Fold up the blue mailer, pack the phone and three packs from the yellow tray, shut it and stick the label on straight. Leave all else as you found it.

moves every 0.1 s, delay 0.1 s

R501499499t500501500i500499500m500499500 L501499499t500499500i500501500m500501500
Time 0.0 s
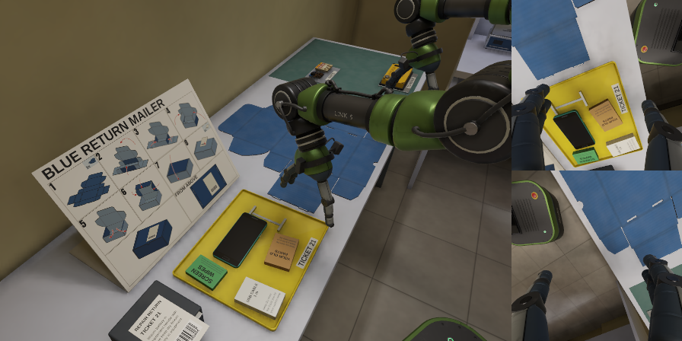C542 R610622471500600500444500583126t500425646i512574647m488574647e649536420 L529642386500600500556500417126t500575645i512426647m488426647e571554338

R501499497501509498500t500509500i500491500m500491500 L506499495504509503500t500491500i500509500m500509500
R500500496502522495500t500512500i500488500m500488500 L515498489509522507500t500488500i500512500m500512500
R499501494503534492500t500511500i500489500m500489500 L526496481512536509500t500489500i500511500m500511500
R498501492504542490500t500510499i500490499m500490499 L532493476511544509500t500489500i500511500m500511500
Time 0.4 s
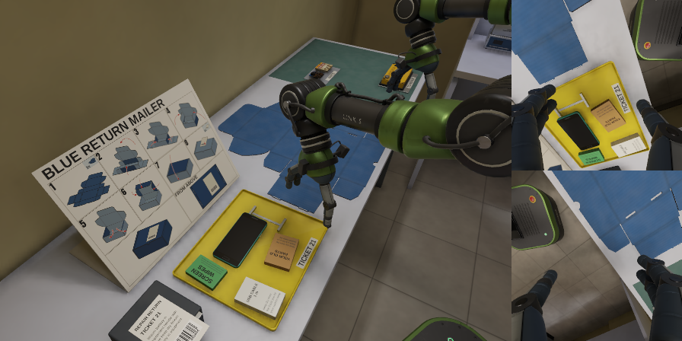C542 R610623470503600501455501589112t500435646i512564647m488564647e649536420 L531642384497600505545506411113t500566646i512436647m488436647e574556334

R498502489505544490500t500511500i500489500m500489500 L536491474507548506500t500489500i500511500m500511500
R498504487506545490500t500511500i500489500m500489500 L538490473502549502500t500489500i500511500m500511500
R497507480508543494500t500512500i500488500m500488500 L538490473498548497500t500489500i500511500m500511500
R495510471510540500500t500511500i500489500m500489500 L538489473495546492500t500489500i500511500m500511500
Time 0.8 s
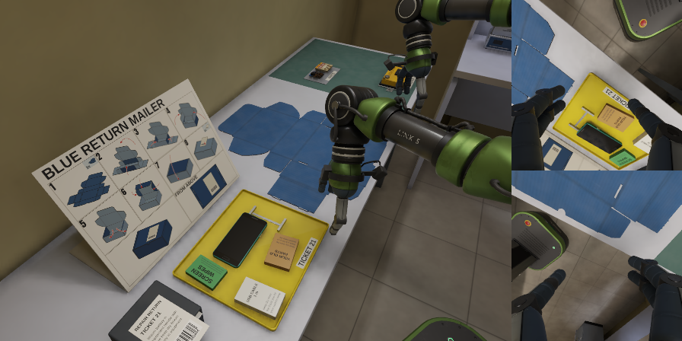C542 R609624467515599503501497600087t500447646i512551647m488551647e650537420 L542639377497599515495515401087t500553646i512448647m488448647e590563317

R495512464512538504500t500511500i500489500m500489500 L538489473493544488500t500489500i500511500m500511500
R497510466511539503500t500511500i500488500m500488500 L541487470492544484500t500489500i500511500m500511500
R498506474509542500500t500512500i500488500m500488500 L546486468493545482500t500489500i500512500m500512500
R498504482506545497500t500502500i500499500m500499500 L550484465496546482500t500499500i500501500m500501500
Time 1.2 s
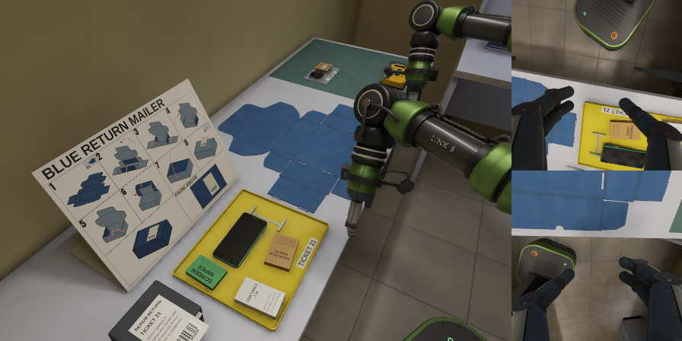C542 R607627458516598508542486589060t500461646i512538647m488538647e659550405 L555636368515599506450512414062t500540646i512461647m488461647e597564307

R498503489504541496500t500510498i500493499m500493499 L554484463502546486500t500490498i500507499m500507499
R499502494502528497500t500504500i500496500m500496500 L556483462510545495500t500495500i500505500m500505500
R500501496501515499500t500510498i500491499m500491499 L551484465515539502500t500491498i500508499m500508499
Rt500500501i500499500m500499500 L536488475513526504500t500499500i500501500m500501500
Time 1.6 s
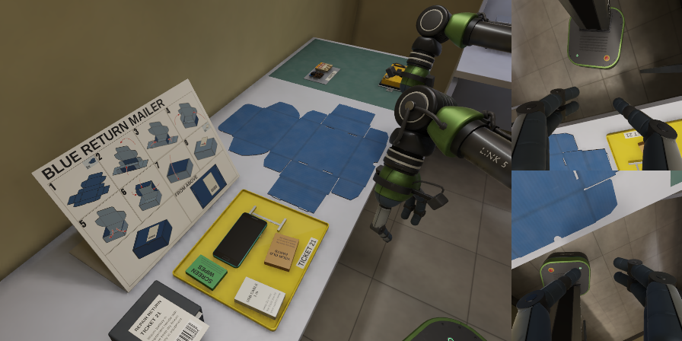C542 R607629455522597504573480565045t500469645i512531647m488531647e662554399 L572631357528596497417522449046t500532645i512468647m488468647e604563292

Ri500499500m500499500 Li500501500m500501500
Ri500501500m500501500
Rt500499500 L501499500
hold
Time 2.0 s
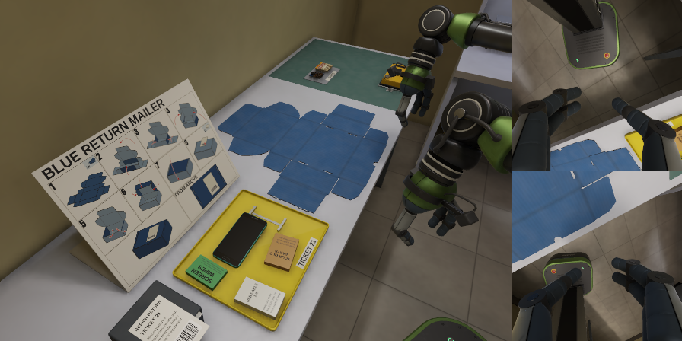C542 R607628454522597504575480563043t500469646i512529646m488529646e663555398 L579628352524597502409523465044t500531645i512470646m488470646e607559276

hold
B504498501
B511494504
B522489508
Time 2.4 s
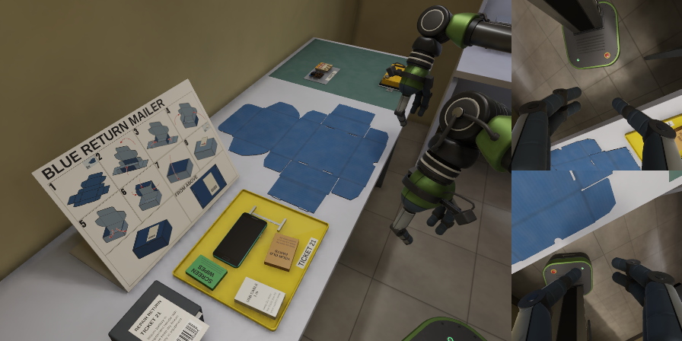C542 R607628455522597504575480563043t500469645i512530646m488530646e663555399 L578628353525597502409524465044t500531645i512470646m488470646e607559277

B532485511
B541481513
B547477515
B553474518
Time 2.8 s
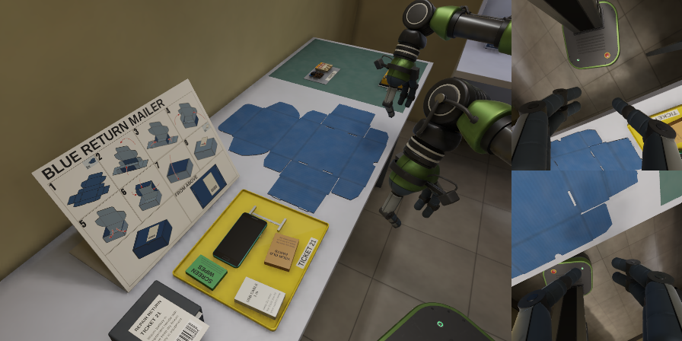C542 R600628468522597505573480565043t500469645i512530646m488530646e659554412 L575628366524597503411524462044t500531645i512470646m488470646e606559288

B557473520
B560472520
B560472520
B559473520
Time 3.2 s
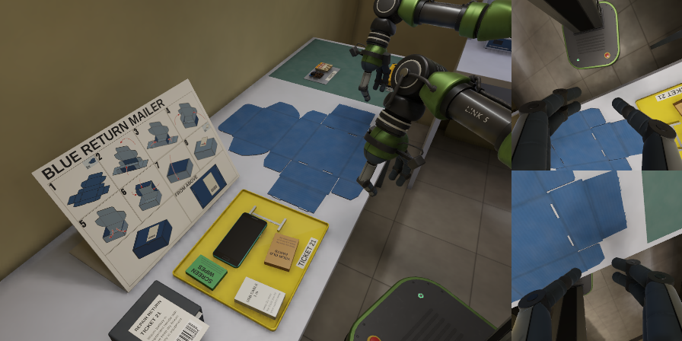C542 R588629492522597506569480569043t500469645i512530646m488530646e650554438 L569628388524597504413524457044t500531645i512470646m488470646e604559311

B555474519
B551476517
B544479515
B537482512
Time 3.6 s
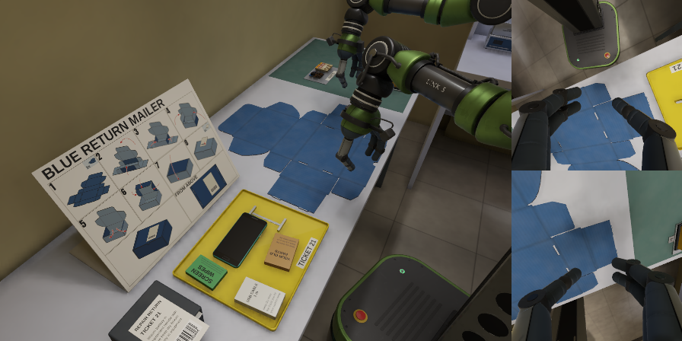C542 R574629513521597507566480573043t500469645i512530646m488530646e639555462 L561628408524597505415524452044t500531645i512470646m488470646e600559334

B527486509
B518491506
hold
hold
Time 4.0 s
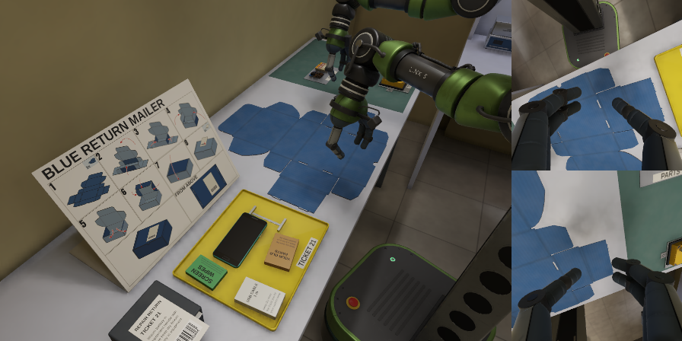C542 R568629522521597507564481575043t500469645i512530646m488530646e634555475 L557628417524597505416523450044t500531645i512470646m488470646e598558345

hold
R500500498 L500501498 B501500500
R500507501e497505502 L500507501e499508503
R499517503e498515502 L499516503e499516502
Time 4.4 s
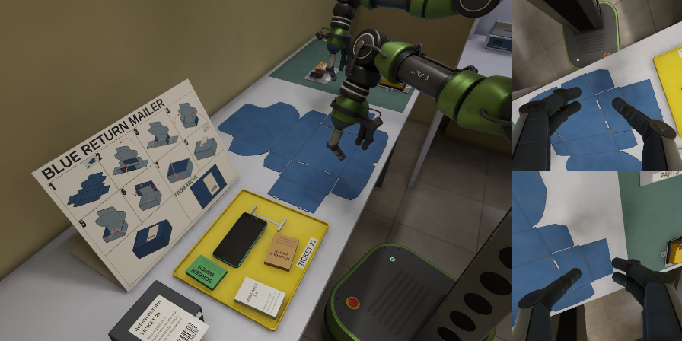C542 R569628521521597508564480574043t500469645i512530646m488530646e633555475 L558628416524597506416524451044t500531645i512470646m488470646e598559346

R500526502e499524501 L500525502e500524501
R501532500e499527501 L501532499e500528501
R501532498e499528501 L502533498e500529500
R501531498e499528501 L502532498e500529501
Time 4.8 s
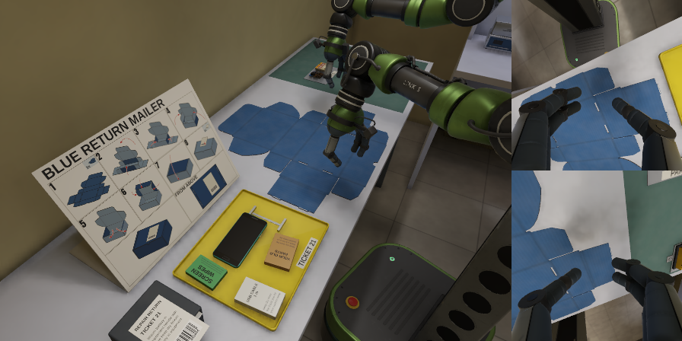C542 R568637522521597508564480574043t500469645i512530646m488530646e632560476 L557636417524597506416524451044t500531645i512470646m488470646e598564347

R501528499e499528501 L501529499e500529501
R501527500e499528501 L500527500e500529501
R501526500e500528500 L500526500e500529501
R501521500e501529499 L500521500e500528500
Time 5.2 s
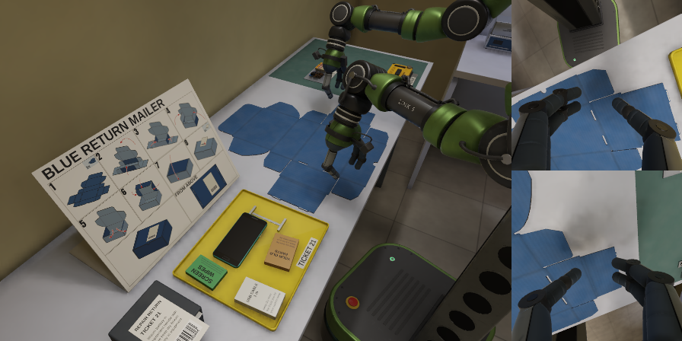C542 R568646522521597508564480574043t500469645i512530646m488530646e632569476 L557646417524597506416524451044t500531645i512470646m488470646e598574347

R501513499e501521499 L501513499e500521500
L501506499
hold
hold
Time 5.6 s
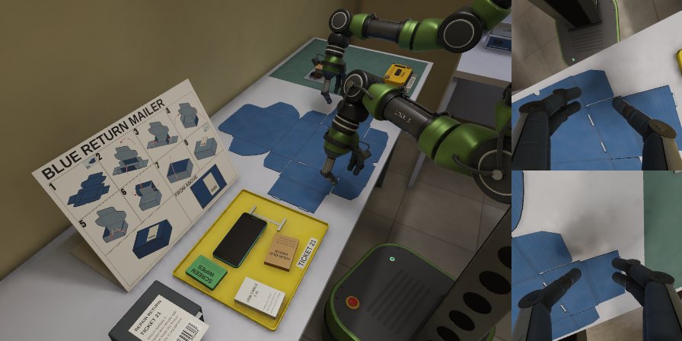C542 R568650522521597508564480574043t500469645i512530646m488530646e633577476 L557650417524597506416524450044t500531645i512470646m488470646e598581346

hold
hold
R500514502 L501514498
R500527504 L501527496
R500534505 L501534495
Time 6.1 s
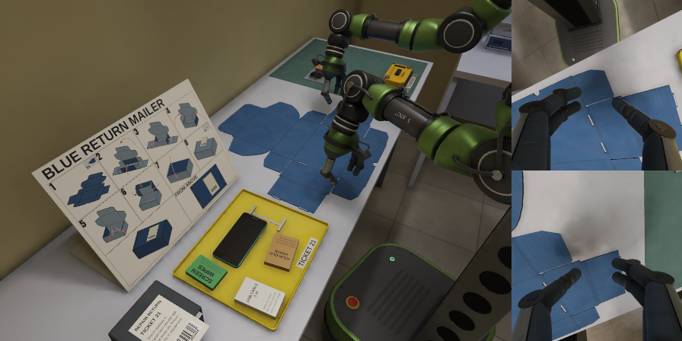C542 R568651522521597508564480574043t500469645i512530646m488530646e633577476 L557651417524597506416524451044t500531645i512470646m488470646e598581346

R500531503 L500531497
R500521499 L501521501
R501511497 L500511505
R511505500 L498504510
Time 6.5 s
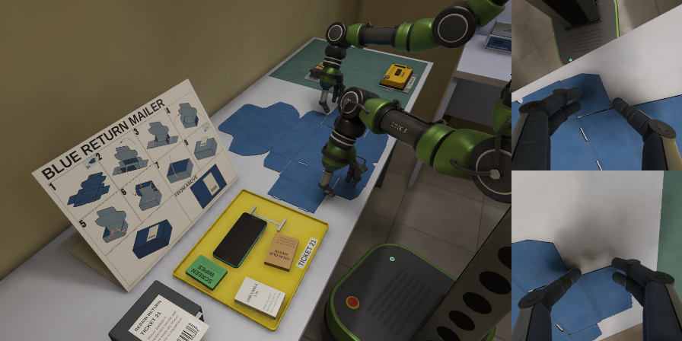C542 R568661523521597507564480575042t500470645i512530646m488530646e629574479 L557661416524597506416524450044t500531645i512470646m488470646e597581347

R521504505 L494504516t500501501
R531504510t500497501 L490503521
R535504512 L488503524t500503502
R537505512 L488502526t500505502
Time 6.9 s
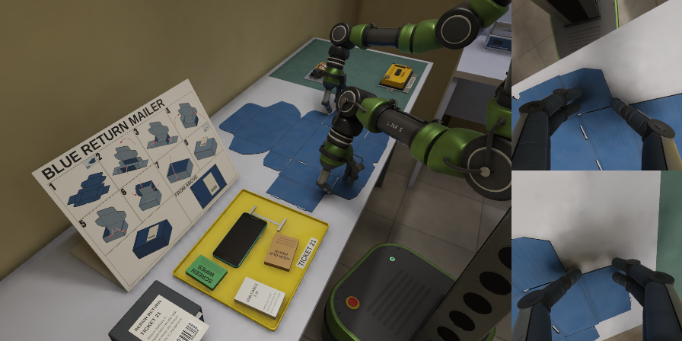C542 R571661524520598508564481574043t500469645i512530646m488530646e632576478 L556661419523597505416523450041t500528644i512470646m488470646e595582351

R537505511t500499501 L488502527t500506502
R537505510 L489502527t500507502
R535505509t500500501 L489503526t500508502
R527505506t500501501 L492503520t500508502
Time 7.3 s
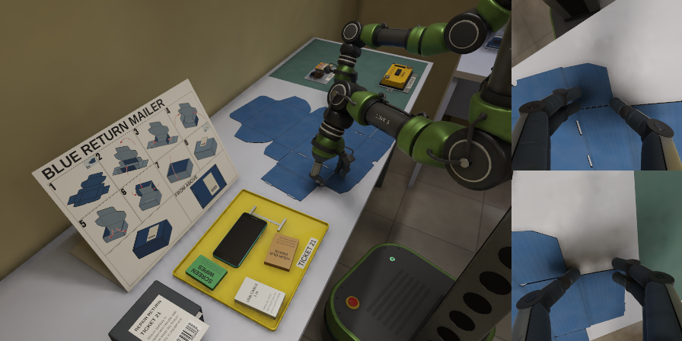C542 R582661528519598507564482574045t500467645i512530646m488530646e638578477 L552661427523597505416523450040t500527645i512470646m488470646e592584358

Lt500509502
Rt500502501
Lt500509502
hold
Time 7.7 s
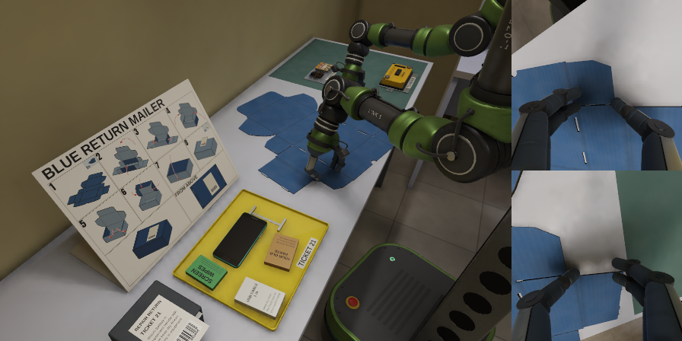C542 R587661530519598507564482574046t500467646i512530646m488530646e641579476 L550661432523597505416522450042t500529645i512470646m488470646e589585363

Rt500503500 Lt500509502
Lt500510502
Rt500504500
R504499499 L501498501t500510502
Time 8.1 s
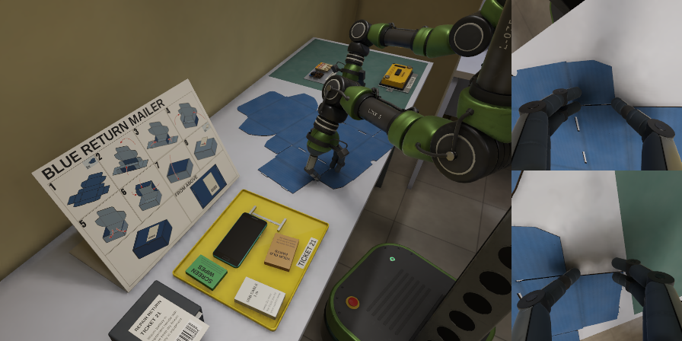C542 R587661530519598507564482574044t500468646i512530646m488530646e642579476 L549661432523597505416522450043t500530645i512470646m488470646e589585363

R504489499 L501488501
R502478500 L500477500t500509502
R500467500t500500501 L500468499t500504501
R500469499t500498500 L500470498501500499500t500495499
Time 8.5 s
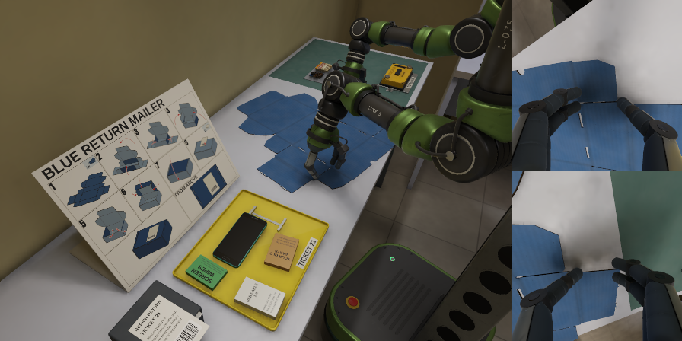C542 R588658530521598507564481574041t500471646i512530646m488530646e642580475 L549657433524597506416523450052t500539647i512470646m488470646e590585362

R501479498 L501480498t500493498
Lt500493498
hold
hold
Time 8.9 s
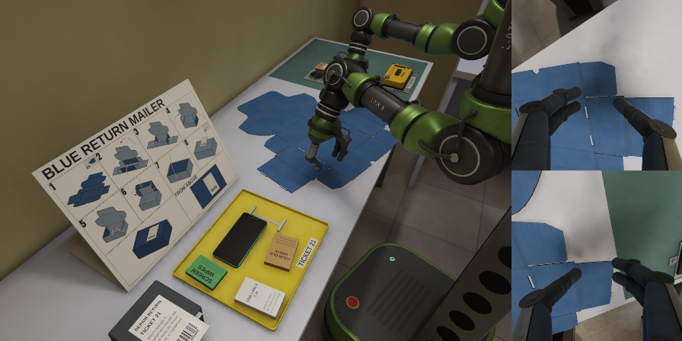C542 R588651530521597508564480574043t500469646i512530646m488530646e643581474 L550651432524597506417524451045t500532646i512470646m488470646e590585361

hold
hold
hold
L501500498
R501499498 L501499498
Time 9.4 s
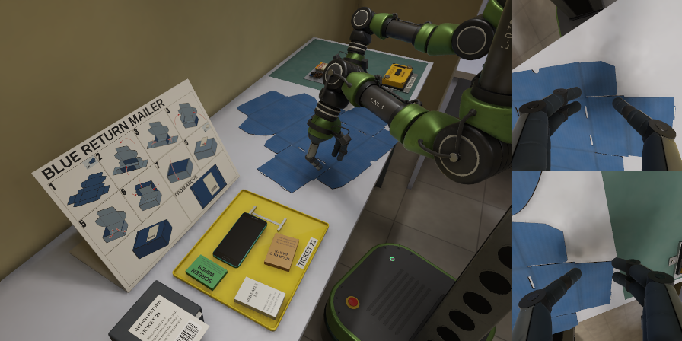C542 R588651530521597508564480574043t500469646i512530646m488530646e643581474 L549651432524597506417524450044t500531645i512470646m488470646e590585361

hold
L501499499
L501500499
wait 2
Lt500502501i500498501m500498501
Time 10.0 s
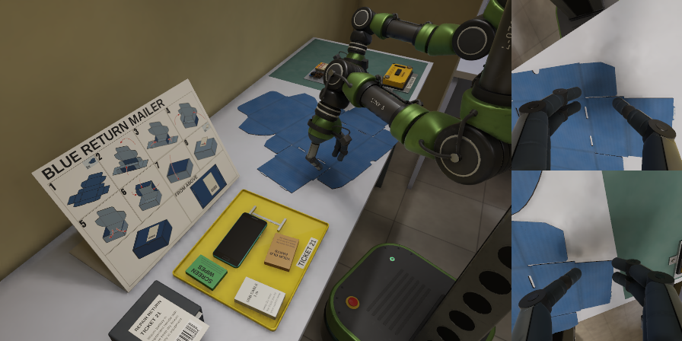C542 R588651530521597508564480574043t500469646i512530646m488530646e643581474 L550651432524597506417524451044t500531645i512470646m488470646e591585361

Lt500512503i500487503m500487503
Lt500528503i500474503m500474503
Lt500537500i500463500m500463500
hold
Lt500519496i500480496m500480496
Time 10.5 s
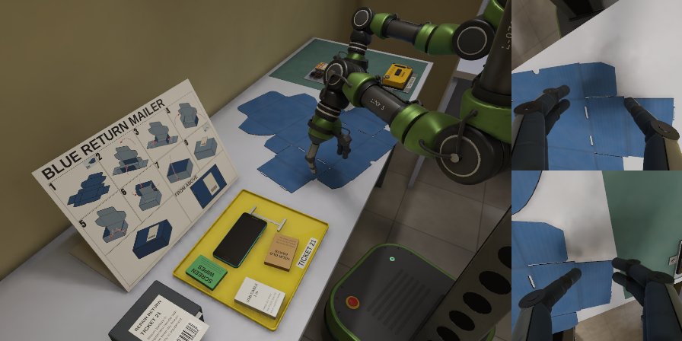C542 R588651530521597508564480574043t500469646i512530646m488530646e643581474 L550651432524597506417524450093t500556649i512446650m488446650e591585361

hold
hold
Lt500502500
Rt500498500i500503501m500503501
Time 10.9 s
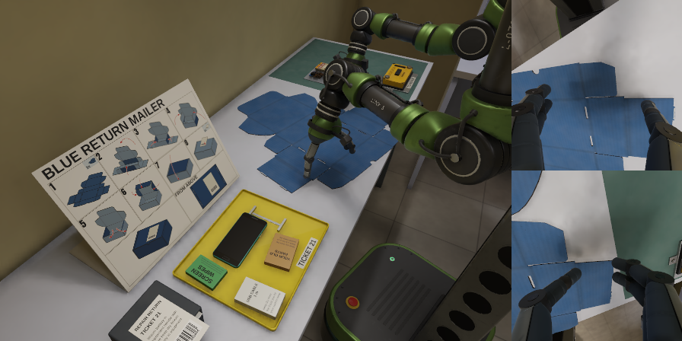C542 R588651530521597508564480574043t500469646i512530646m488530646e643581474 L550651432524597506417524450126t500575645i512427646m488427646e591585361

Rt500487503i500513503m500513503 Li500499500m500499500
Rt500472503i500526503m500526503
Rt500464500i500538500m500538500
Rt500468497i500529498m500529498
Ri500520497m500520497
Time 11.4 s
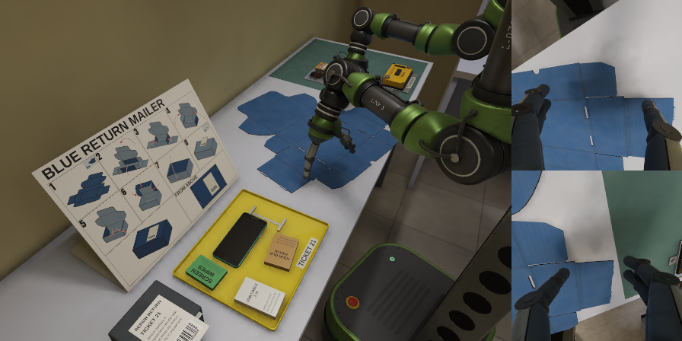C542 R588651530521597508564480574092t500445649i512553650m488553650e643581474 L550651432524597506417524451126t500575646i512426646m488426646e591585361

hold
Ri500505499m500505499
hold
R492500495499500502500t500508500i500492500m500492500 L491500507500499501500t500491500i500509500m500509500
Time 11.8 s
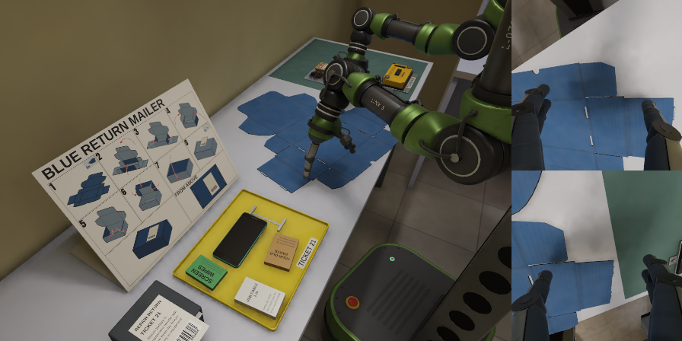C542 R588651530521597508564480574126t500425646i512574647m488574647e643581474 L550651432524597506417524451126t500575646i512426646m488426646e591585361

R475500486498501506500t500512500i500488500m500488500 L474502522501497502500t500488500i500513500m500513500
R459499478497503509500 L457503536502495503500i500512500m500512500
R448499472497504511500t500507499i500495499m500495499 L447504544502493503500t500490499i500511500m500511500
R445499471496504512500t500506501i500496501m500496501 L442504547502493504500t500490500i500512500m500512500
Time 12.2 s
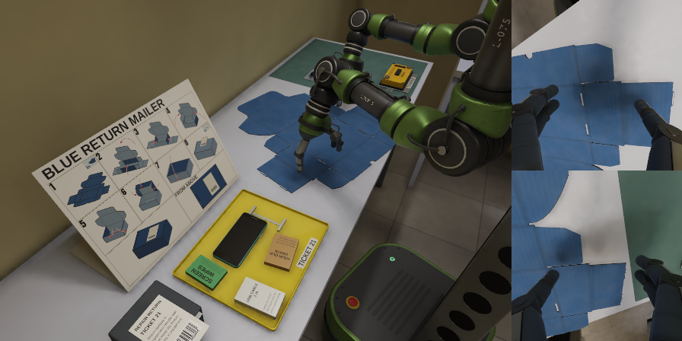C542 R580651525515599505566486574109t500437646i512562647m488562647e642580473 L541652439522597508418523448108t500564646i512439647m488439647e588586367

R444500469496504513500t500502500i500498500m500498500 L442504547503492504500t500489500i500512500m500512500
R454499474497503512500t500506501i500496501m500496501 L442503547503493504500t500489500i500511500m500511500
R471499482498502508500t500516501i500488501m500488501 L443503547503492504500t500489499i500512495m500512495
Rt500500499i500501500m500501500 L452502539502494504500t500489495i500512491m500512491
